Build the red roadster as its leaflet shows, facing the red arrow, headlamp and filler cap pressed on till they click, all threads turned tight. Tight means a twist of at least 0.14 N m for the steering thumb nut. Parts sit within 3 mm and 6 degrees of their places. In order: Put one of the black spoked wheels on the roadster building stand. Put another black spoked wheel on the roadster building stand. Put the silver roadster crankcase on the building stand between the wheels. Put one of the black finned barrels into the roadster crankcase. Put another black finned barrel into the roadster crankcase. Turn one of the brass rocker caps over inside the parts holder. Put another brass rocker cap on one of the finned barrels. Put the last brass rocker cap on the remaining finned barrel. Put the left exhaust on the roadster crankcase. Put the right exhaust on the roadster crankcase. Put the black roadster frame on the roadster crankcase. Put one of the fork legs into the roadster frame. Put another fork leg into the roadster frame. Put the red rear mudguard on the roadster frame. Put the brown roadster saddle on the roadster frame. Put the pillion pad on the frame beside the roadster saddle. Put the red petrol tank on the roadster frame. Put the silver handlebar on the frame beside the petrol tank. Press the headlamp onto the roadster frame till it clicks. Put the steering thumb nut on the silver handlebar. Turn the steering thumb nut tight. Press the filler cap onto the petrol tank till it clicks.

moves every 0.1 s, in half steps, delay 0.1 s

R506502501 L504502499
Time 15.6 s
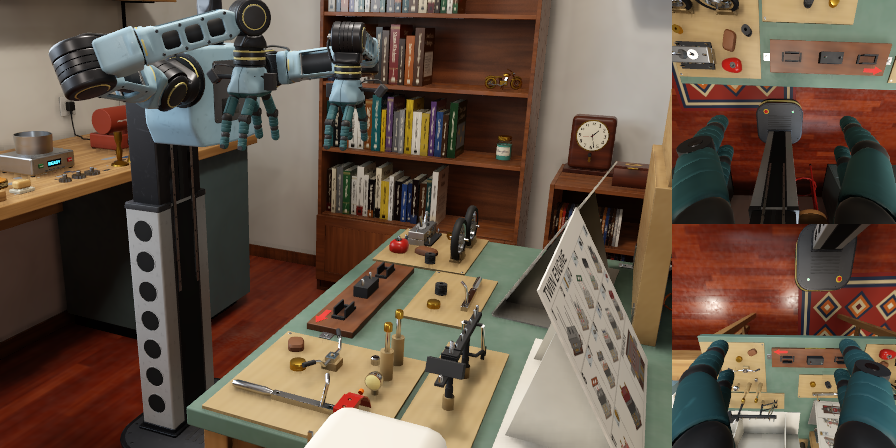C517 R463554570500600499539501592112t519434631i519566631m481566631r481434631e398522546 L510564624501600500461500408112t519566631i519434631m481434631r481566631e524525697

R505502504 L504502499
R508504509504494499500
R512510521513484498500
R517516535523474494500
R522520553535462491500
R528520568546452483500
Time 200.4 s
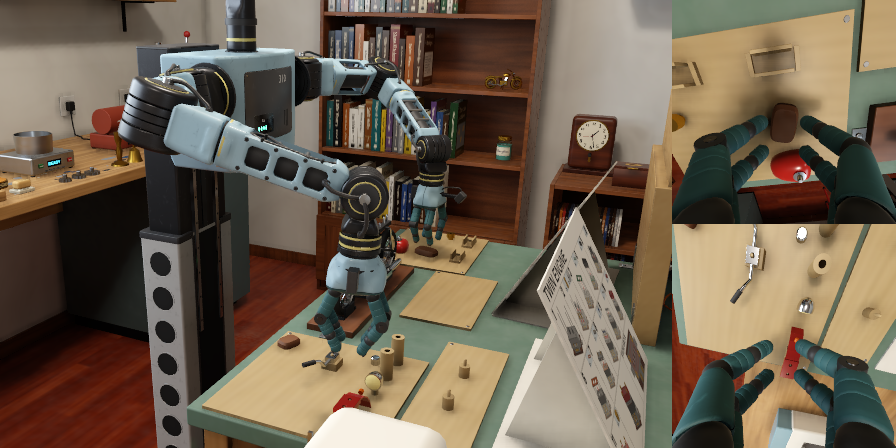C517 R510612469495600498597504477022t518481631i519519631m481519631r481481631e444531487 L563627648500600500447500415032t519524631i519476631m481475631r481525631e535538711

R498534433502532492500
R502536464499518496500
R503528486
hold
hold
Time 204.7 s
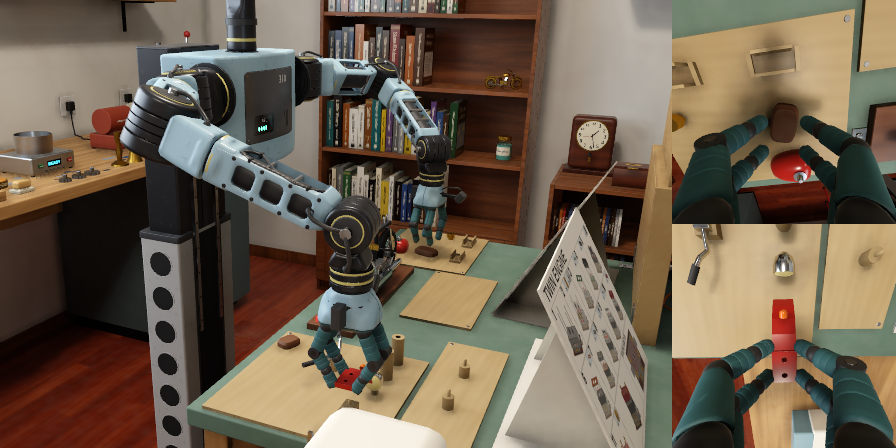C517 R510617460501600499591499459019t519483630i519518631m481519631r481482631e444535487 L563628648500600500447500415032t519524631i519476631m481475631r481525631e535538711

R519436606e476476500
R522434623
R524434629
R523434632
R524432634
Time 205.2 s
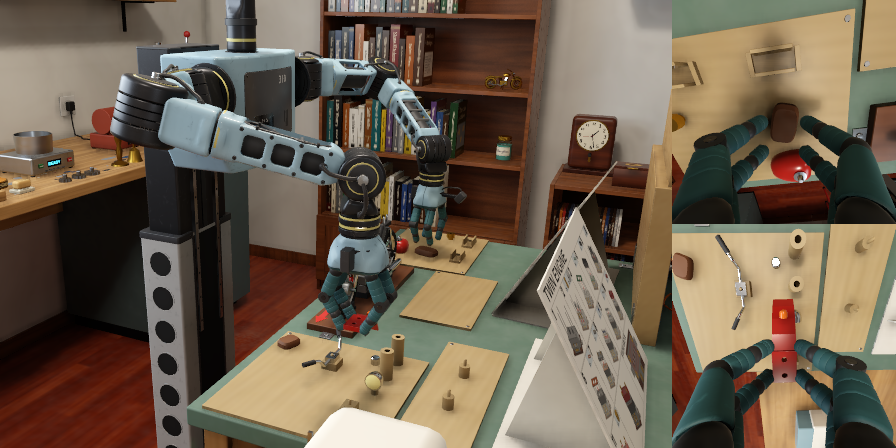C517 R513604481501600499591499459019t519483630i519518631m481519631r481482631e441530487 L563628648500600500447500415032t519524631i519476631m481475631r481525631e535539711

R524432634
R524432634e521472505
R524432634
R524434634
R524438637504500502500
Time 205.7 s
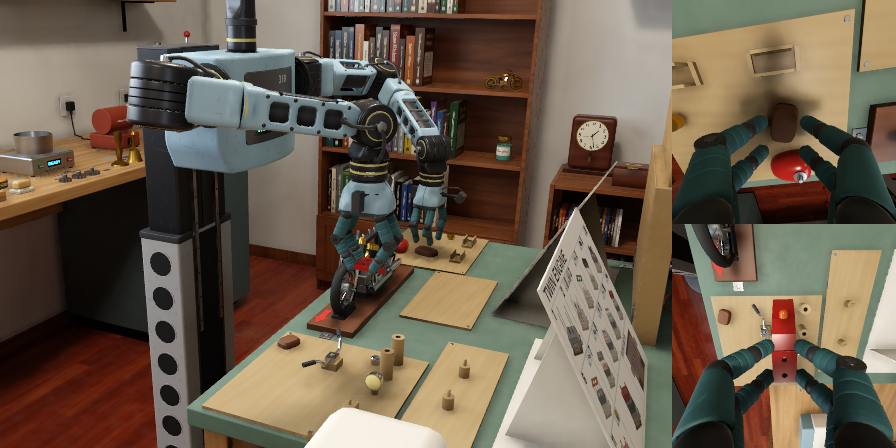C517 R517590506501600499591499459019t519483630i519518631m481519631r481482631e446525488 L563628648500600500447500415032t519524631i519476631m481475631r481525631e535539711

R526446640
R525456643e559466522
R528470646e569466530
R527482649e574468537
R527498652t499510497m500481492
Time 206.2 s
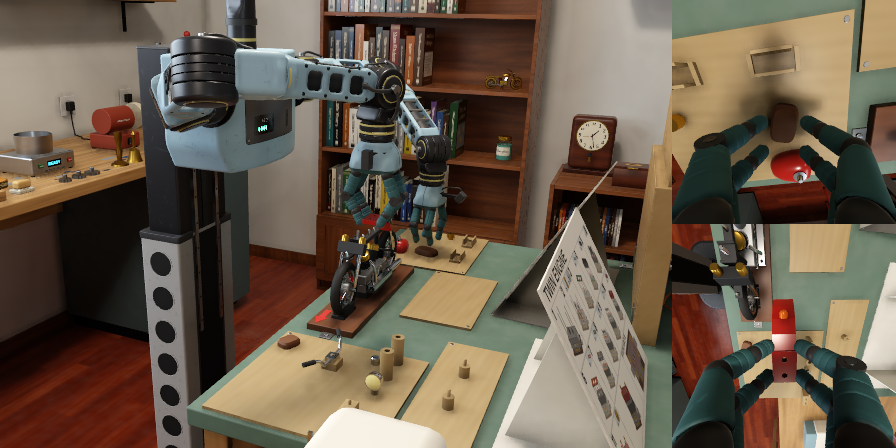C517 R522580533500600500591500459019t519483630i519518631m481519631r481482631e459517492 L563628648500600500447500415032t519524631i519476631m481475631r481525631e535538711

R527510652
R527520652
R528526650e586498565
R527528649e583498574
R527530649e580504581
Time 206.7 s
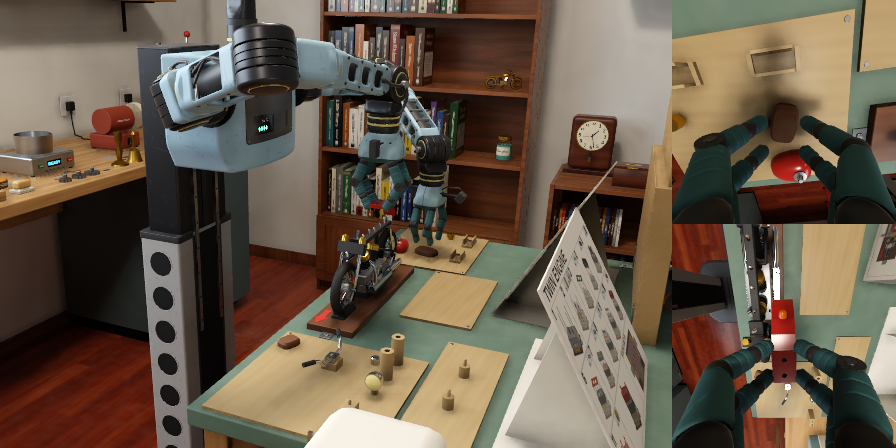C517 R526582562500600499591500459019t518482631i519518631m481519631r481482631e479514505 L563628648500600500447500415032t519524631i519476631m481475631r481525631e535538710

R526532650e575508587
R527532652e569512593
R526532647e561516596
R526532640e551518596
R522534621
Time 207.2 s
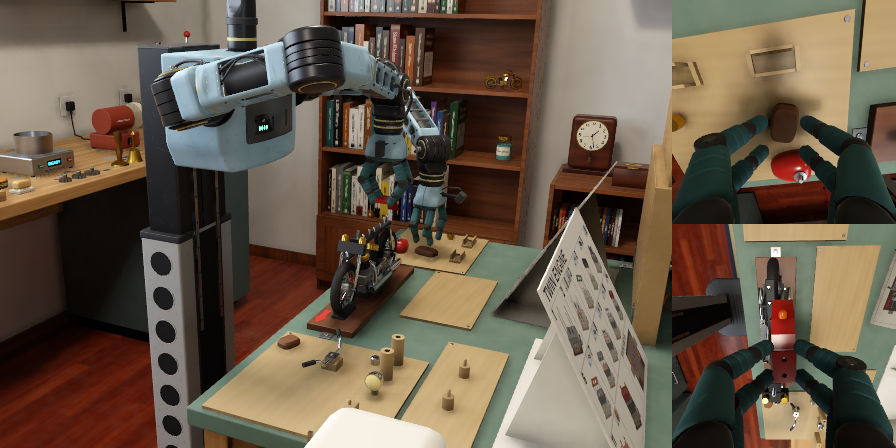C517 R531588590499600499591500459019t518482631i519517631m481519631r481482631e496515526 L563628648500600500447500415032t519524631i519476631m481475631r481525631e535538710

R519540594
R513546564
R509554538
R507548517
R504534509
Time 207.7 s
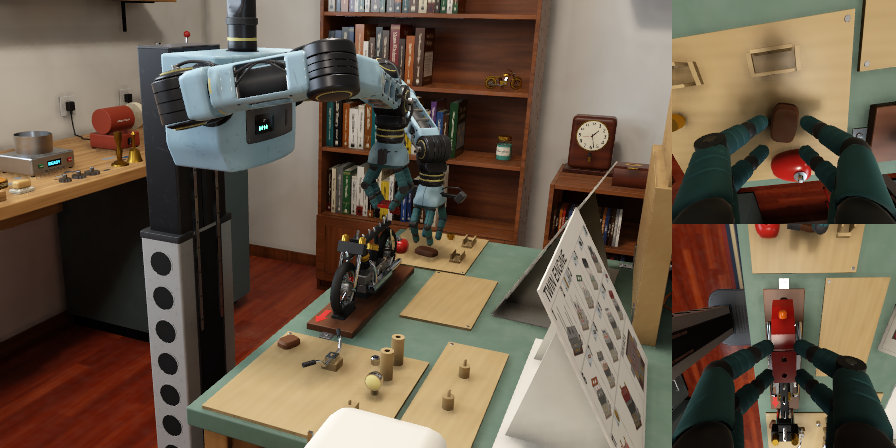C517 R533595605499600500591501459019t518482631i519517631m481519631r481482631e503520541 L563628648500600500447500415032t519524631i519476631m481475631r481525631e535538710

R505518504
hold
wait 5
R506504501
hold
hold
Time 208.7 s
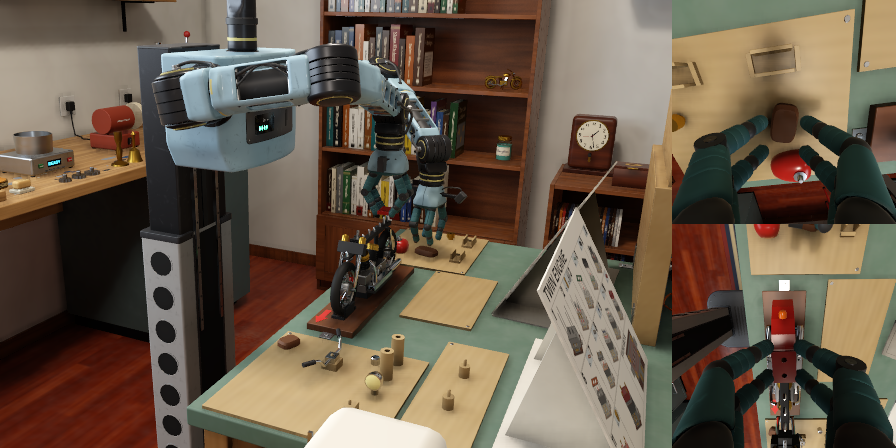C517 R533598606500600501591500459019t518482631i519517631m481519631r481482631e504522542 L563628648500600500447500415032t519524631i519476631m481475631r481525631e535538710

hold
R504504502 L503508501t500505500i500495500m500496500r500504500
R505506504497500499500 L503514501500502500500
R505512504 L503518501500512500500i500496500m500496500
R505516504 L503522501500522500500
R504522502 L501532502500524500500
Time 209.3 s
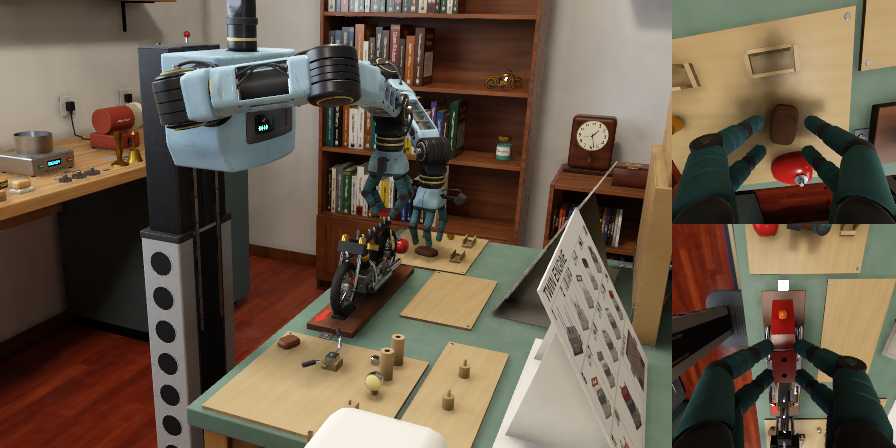C517 R533599606500600500591500459019t518482631i519517631m481519631r481482631e504522542 L563629648500600500444500417041t519529631i519471631m481472631r481528631e535539710

R504524502 L501540502500520500500
R503524501 L503542501
R504524502 L503536501
R504520502 L503526501
R504518502
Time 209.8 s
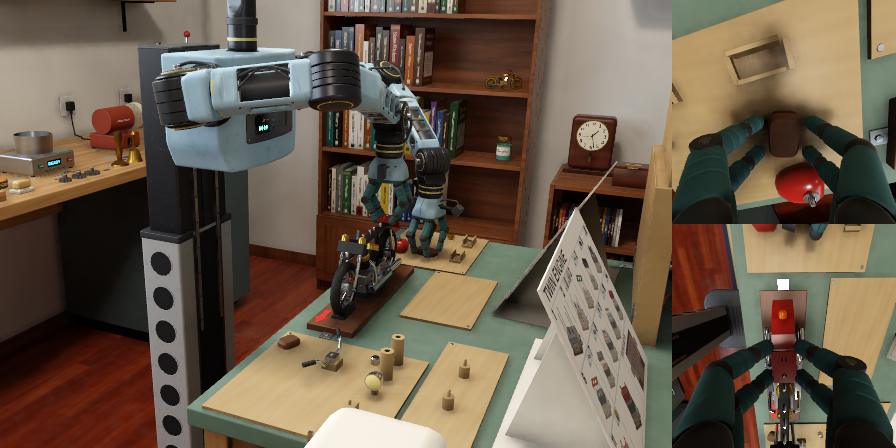C517 R533603606500600500591500459019t518482631i519517631m481519631r481482631e504524543 L563635648500600501436500423042t519529631i519471631m481471631r481529631e537540708

hold
L502506503
hold
hold
Rt500506498i499491497m500490496r499510496 Lt500495500i500505500m500505500r500490500
R504506502500502500500t500501500i500501500m500500501r500500501 L503506505500502500500
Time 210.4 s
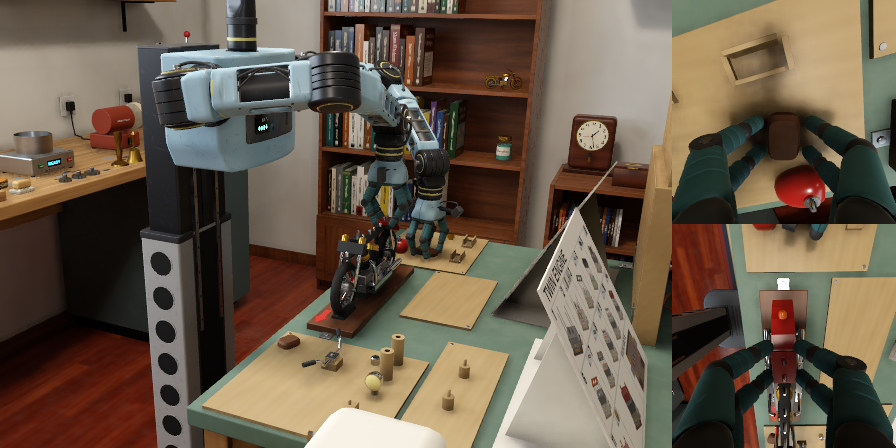C517 R533604606500600500591500459019t518482631i519517631m481519631r481482631e504525543 L563636648500600500436500423042t519529631i519471631m481471631r481529631e537541707

Rt500498500i500502500m500502500r500498500 Li500505500m500505500r500496500
R504502502500500500500t500496500i500504500m500504500r500496500 L505506504500500500500t500495500i500505500m500502500r500499500
R506486501t500494500i500505500m500505500r500493500 Lt500495500i500501500m500499500r500501500
R503468498t500494500i500505500m500506500r500493500e490472475 Lt500495500m500499500
R494458485500502500500t500497500m500502500r500496500e484462460 Lt500497499i500506499m500507499r500494499
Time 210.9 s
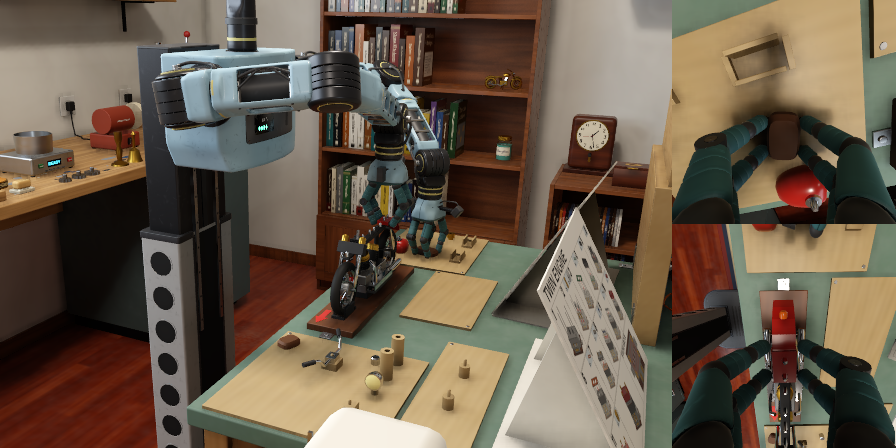C517 R533603606500600500591499459029t518477631i519523631m481524631r481477631e504525543 L563636648500600500435500424032t519523631i519475631m481474631r481524631e537541708

R485458467500504500500e479460444 L502504503t500494498i500513497m500514497r500488497
R469462437499508503500e467458416 L501488502t500491497i500518495m500518495r500484495
R453464411499510503500 L499468498501498502500m500516495
R441464390499512503500 L495450489501490502500i500515495
R433464381499514503500 L489438481500478500500
